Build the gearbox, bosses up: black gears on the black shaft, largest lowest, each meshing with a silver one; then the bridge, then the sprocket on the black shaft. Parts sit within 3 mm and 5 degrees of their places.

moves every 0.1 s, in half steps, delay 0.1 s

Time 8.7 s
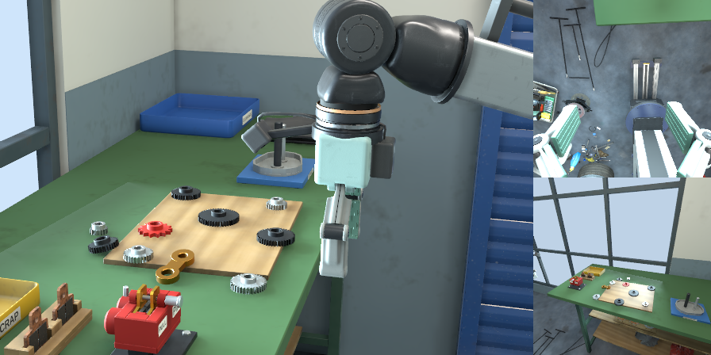C517 R521580440500600500522500597096e545530442

hold
B503500500
B511500500
B522500500
B533500500
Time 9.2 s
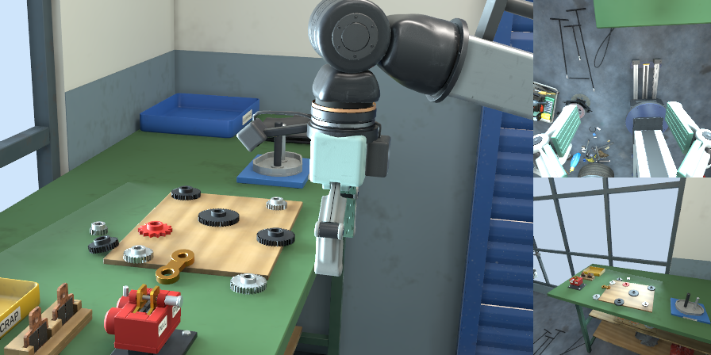C517 R519580441500600500522500597096e544530443

B543500500
B552500500
B559500500
B564500500
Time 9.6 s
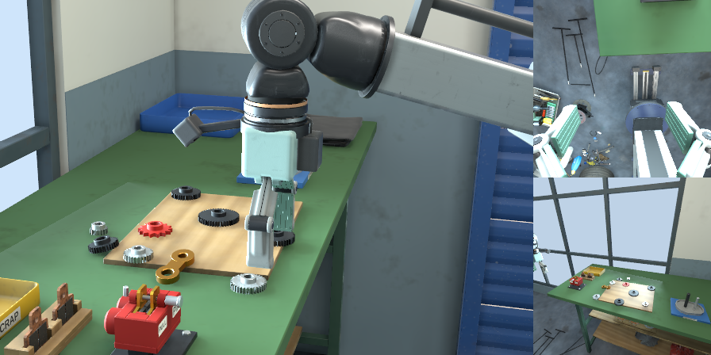C517 R500580445500600500522500597096e527530446

B567500500
B569500500
B570500500
B568500500
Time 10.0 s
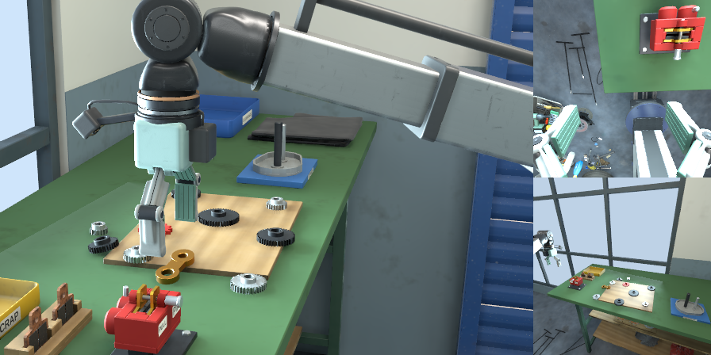C517 R472580451500600500522500597096e500530453

B564500500
B558500500
B551500500
B543500500
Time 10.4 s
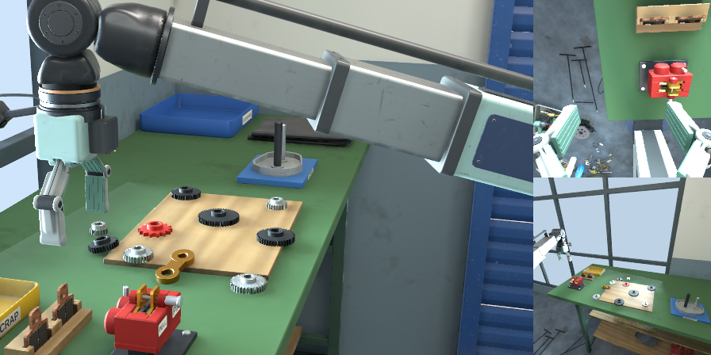C517 R447581457500600500522500597096e473530459

B534500500
B523500500
B512500500
hold
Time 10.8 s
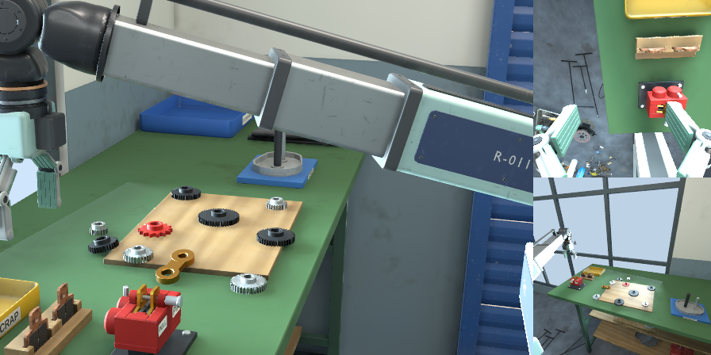C517 R434581460500600500522500597096e459530462

hold
hold
hold
hold
R507504522500500500460
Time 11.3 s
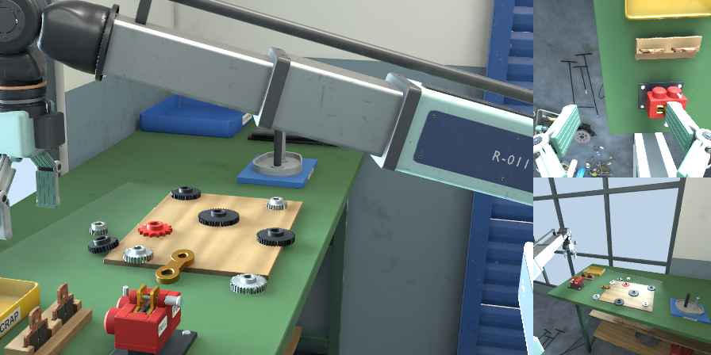C517 R434580460500600500522500597096e458530462

R515510546500500500460
R526518583500500500460
R535524607500500500464
R539528626
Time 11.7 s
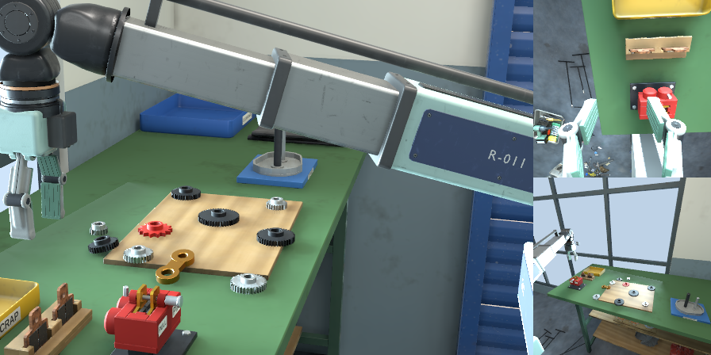C517 R437582469500600500522500597051e460531468

R543530634
R544530635
R545530637
R545530637
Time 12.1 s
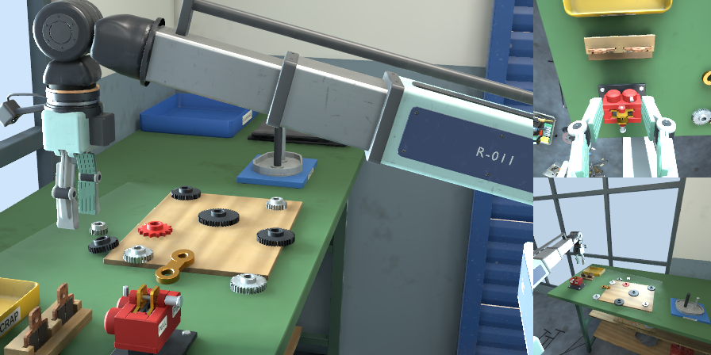C517 R444587491500600500522500597047e467536486

R543530638
R542530637
R542530637
R545530637
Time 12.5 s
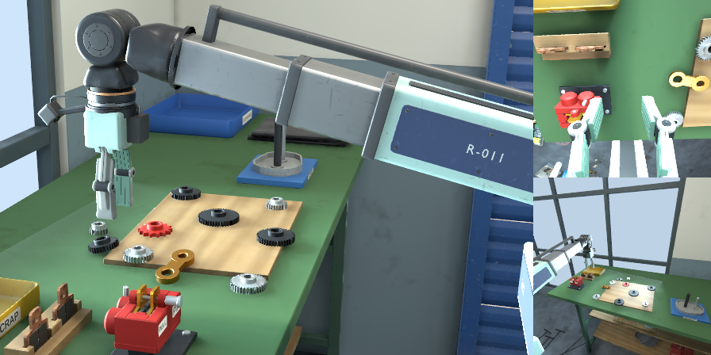C517 R451592513500600500522501597047e474540506

R545530637
R545530637
R544530635
R544532635
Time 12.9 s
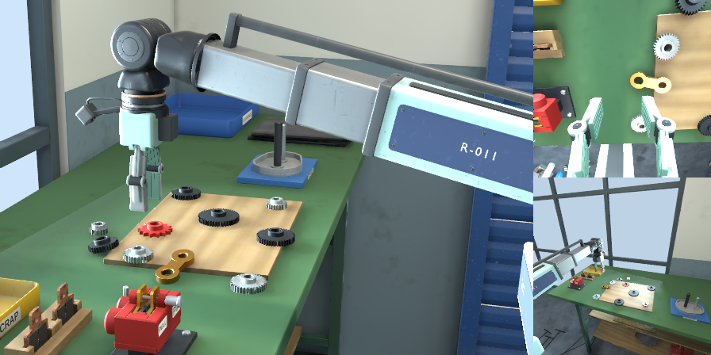C517 R458597536500600500522500597047e480544525

R545530637
R543530638
R543530638
R542530637
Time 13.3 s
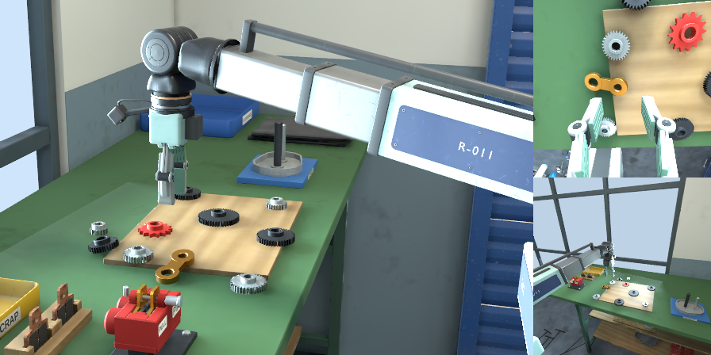C517 R465602559500600500522500597047e486549545

R544530635
R544530635
R545530637
R543530634
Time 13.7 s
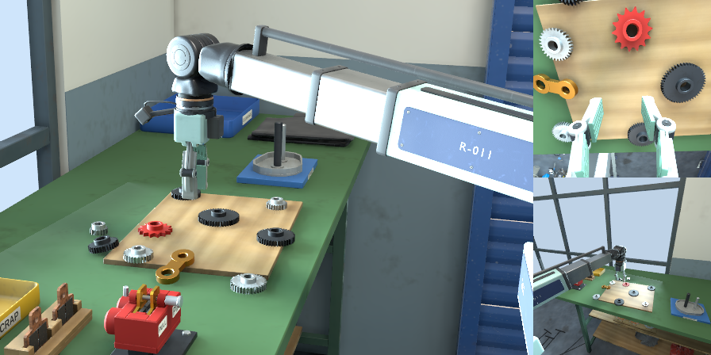C517 R473607582500600500522500597047e492553564

R541526628
R533522606
R525518579
R514510545
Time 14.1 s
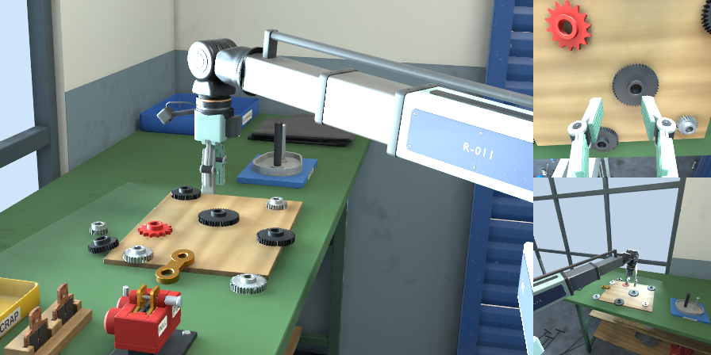C517 R479612602500600500522500597047e497557583

R507504520
hold
R501500502
hold
hold
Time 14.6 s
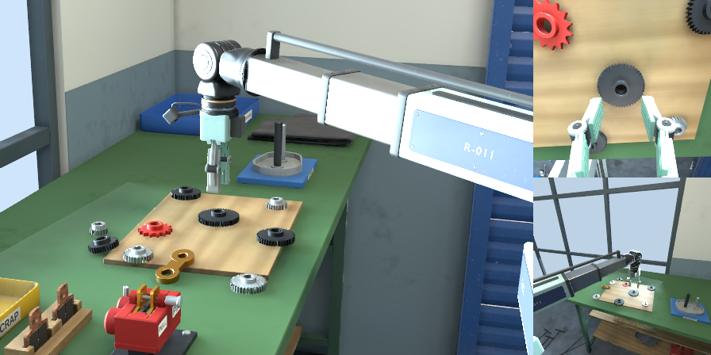C517 R480613606500600500522500597047e498558588

R499516498
R500532497
R500552497
R500560497
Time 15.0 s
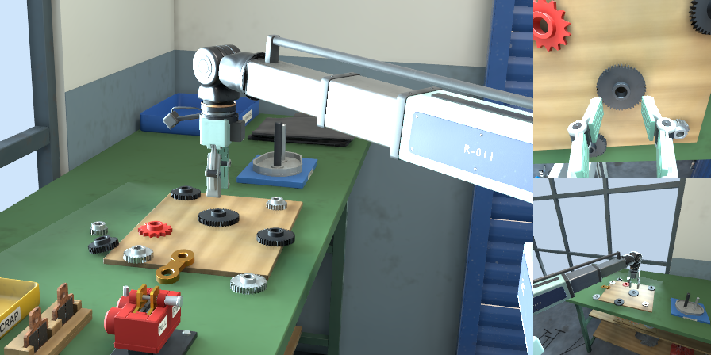C517 R480616606500600500522500597047e498560588

R500556497
R502544499
R500528500501500502500
hold
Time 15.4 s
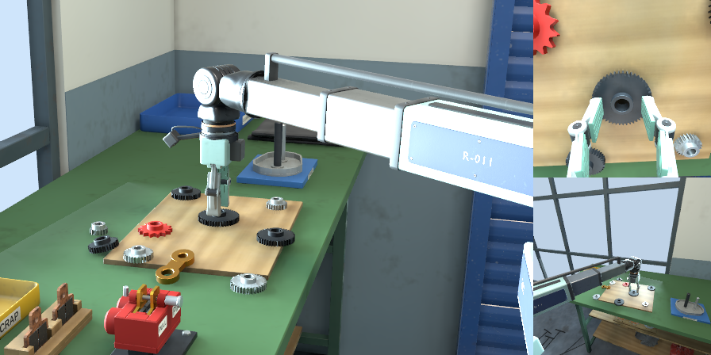C517 R480624605500600500522500597047e498567588

R500504500
hold
hold
R500500500500500500472
hold
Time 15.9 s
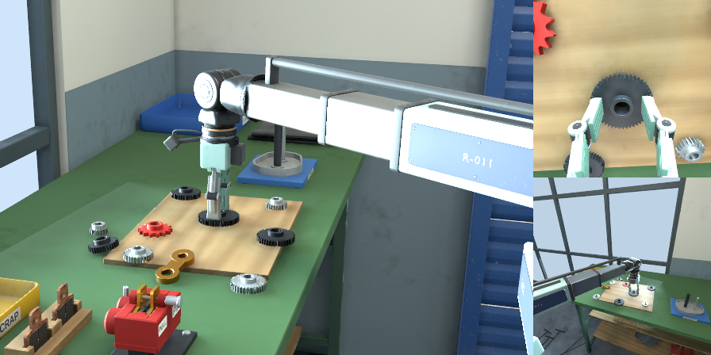C517 R481626605499600501522500597047e499569588

hold
hold
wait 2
R500488500
R500468500
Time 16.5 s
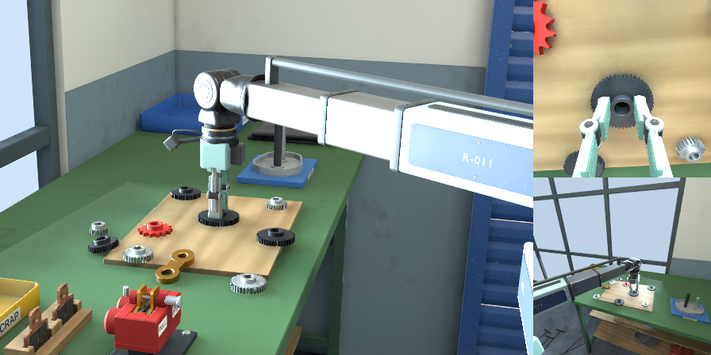C517 R481626605500600500522500597028e499569588

R503440510
R508414524
R518402549
R526402573
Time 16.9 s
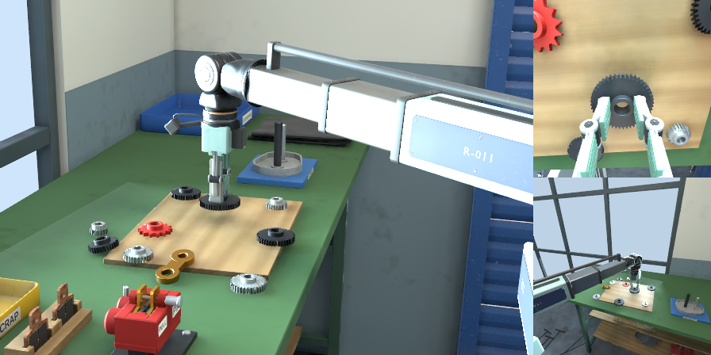C517 R481616608499600501522500597028e499563589

R534414593
R537428608
R541440615
R542452619
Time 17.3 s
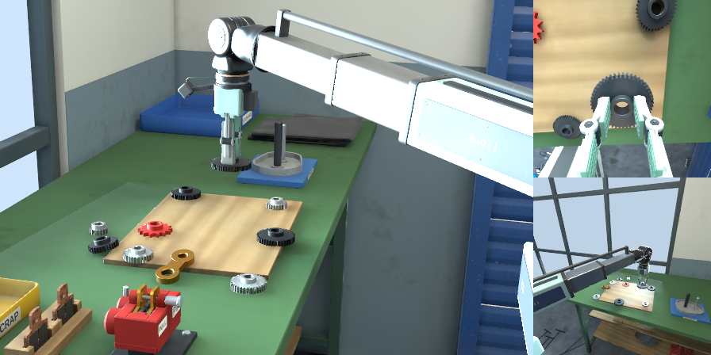C517 R487602623499600500522500597028e502550601

R543458621
R544462623
R545466624
R545470624
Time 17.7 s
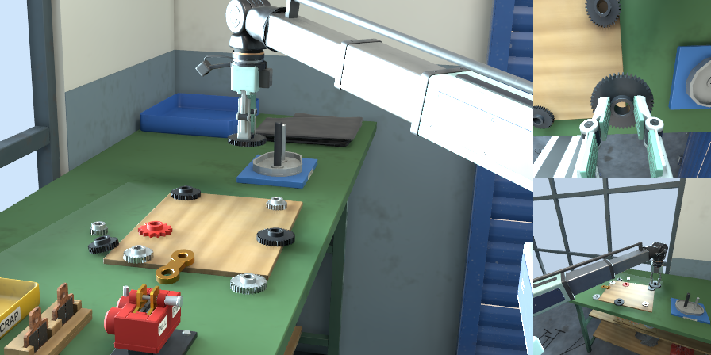C517 R494595643499600500522500597028e507543620

R544474625
R544478625
R545484624
R543490621
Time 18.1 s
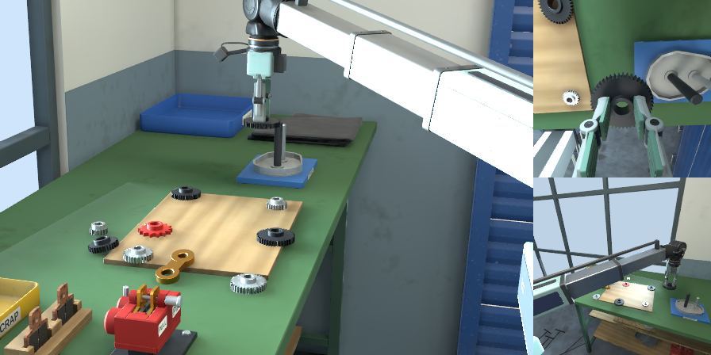C517 R501591664499600500522500597028e513539640

R538496605
R531500582
R520502553499500498500
R511500527
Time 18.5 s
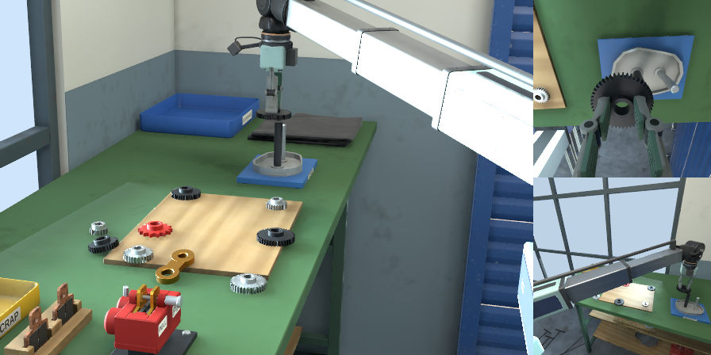C517 R507591681499600500522500597028e518538657

hold
hold
hold
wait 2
R504504512
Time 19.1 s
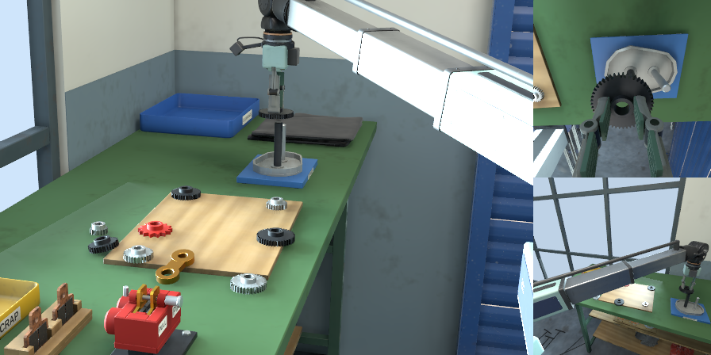C517 R508591683500600500522500597028e519538661

R508510524503500500500
R509516528
R507518522
R504520512
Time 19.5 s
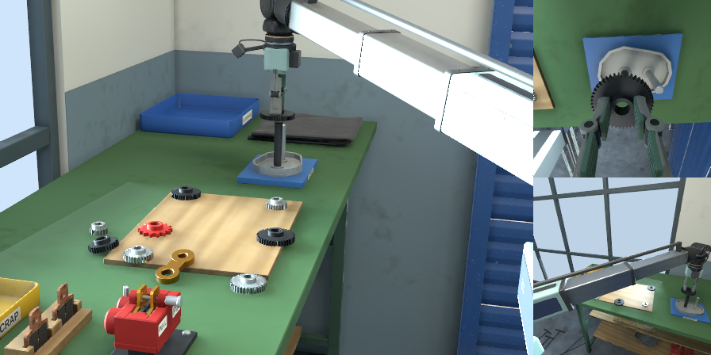C517 R509594686500600501522499597028e520540663

R502522506
R501524502
R500528500
R500544500
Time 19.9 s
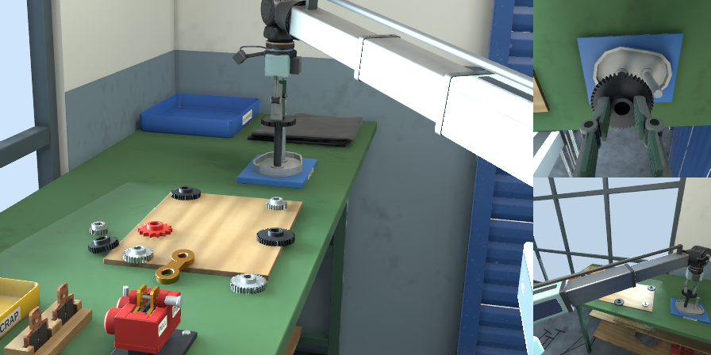C517 R509597687500600501522499597028e520543665

R498560501
R498574501
R498580501
R498580501
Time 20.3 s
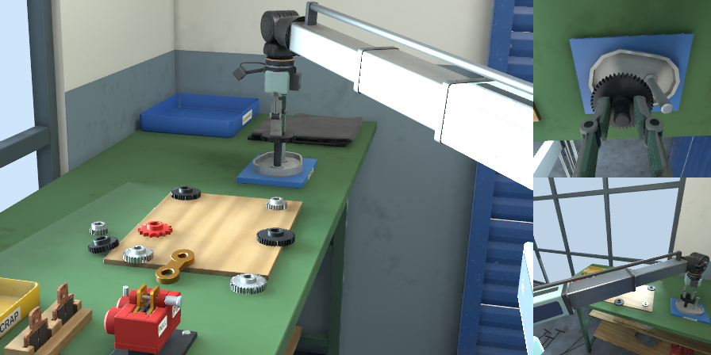C517 R509607687500600501522499597028e520551665

R498576501
R498560501
R498544501
R498522501
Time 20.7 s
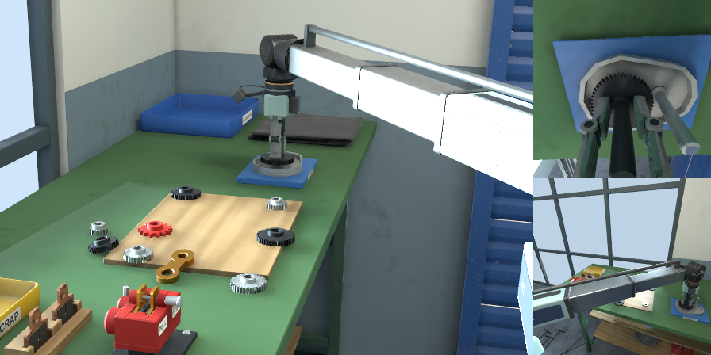C517 R509620687500600501522499597028e520563665

hold
hold
hold
R500498500
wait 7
R500500500500500500510
hold
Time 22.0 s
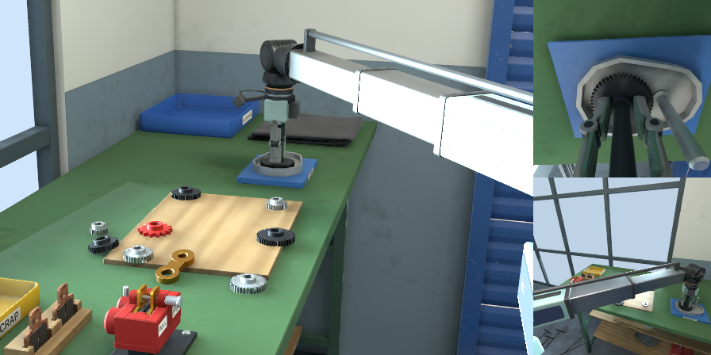C517 R509622687500600501522499597028e520565664

hold
hold
R500496500
R500476500
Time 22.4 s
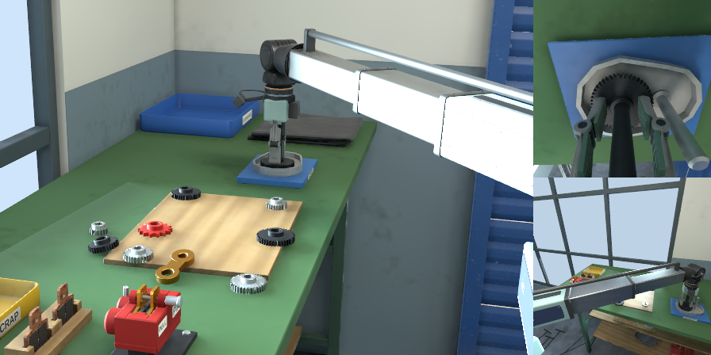C517 R509622687500600501522499597038e520565665

R500450500
R500416500
R498390497
R489378486
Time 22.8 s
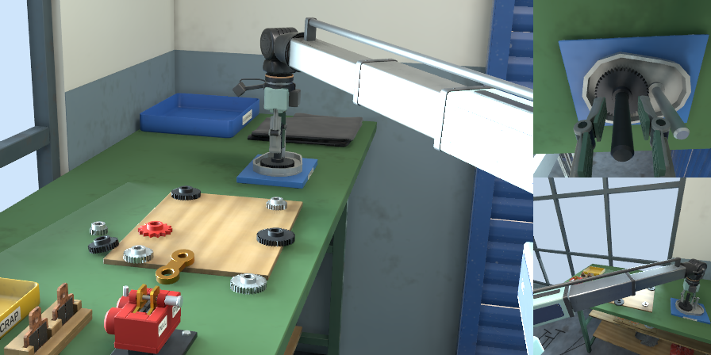C517 R509613688500600501522499597038e520560665

R474388470500500500504
R449428441
R427470415
R412504399
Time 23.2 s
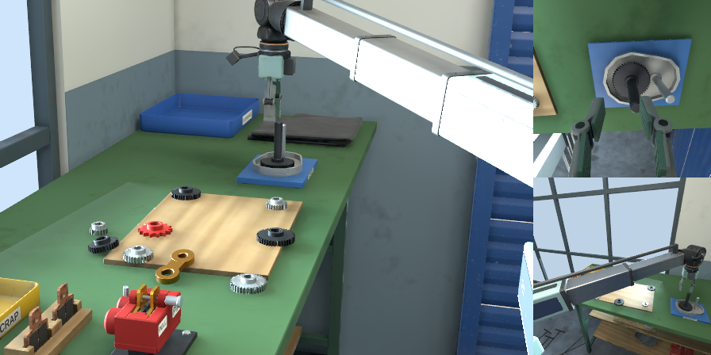C517 R504596681500600501522499597042e517543661

R407516392
R407522392
R406524391
R406524391498500501500
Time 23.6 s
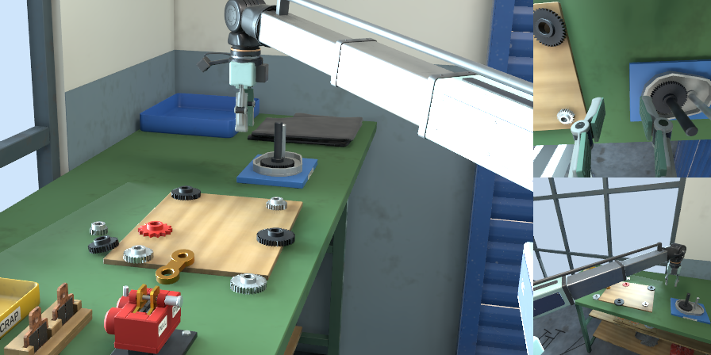C517 R489598664500600501522499597042e504544645

R409524391
R409524391
R409524391
R407524392
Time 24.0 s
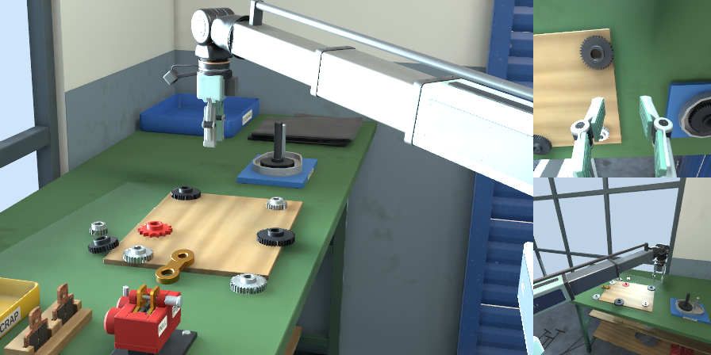C517 R474603646500600501522500597042e491548628

R407524392
R407524392
R406524391
R407524392
